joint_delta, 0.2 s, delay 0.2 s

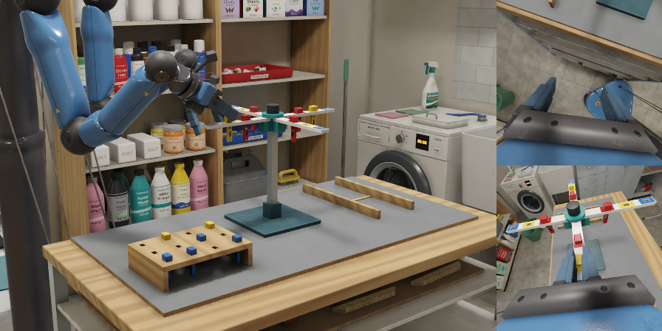R joints 20 12 121 48 -96 138, 560 -218 320, 60 56 -57, 68 -73 0, 15. L joints 4 -8 135 11 -105 143, 422 196 197, 36 -16 -92, -60 -80 -9, 84. Torso joints 825. Base. Camera 843 -1802 612, -14 96 -26, 99 15 0

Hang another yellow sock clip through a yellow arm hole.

R500498498499503497527 B500500500
